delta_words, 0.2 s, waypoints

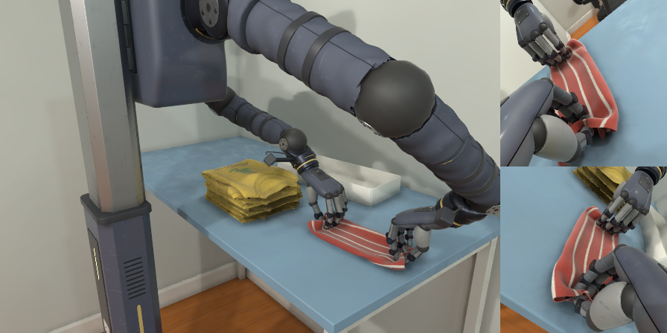R 306 429 703, -8 99 10, -62 -13 77, 1, tips 16 42 121, 20 57 124, 4 60 124, -12 58 122, -28 59 109. L 174 428 871, 7 99 -9, -62 12 78, 0, tips 16 -45 120, 21 -59 124, 4 -60 124, -13 -59 122, -28 -61 110. Base. Camera 442, -1 30 95, 100 2 0

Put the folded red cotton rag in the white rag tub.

R left 1 down 3 away 1 tipaway 1 tipleft 1 close 1t502514494i500490496m500496499r500499500l500499500 L right 1 down 3 near 1 tipnear 1 tipright 1 open 1t502487495i500511497m500505499r500502500l501502500 B500500500
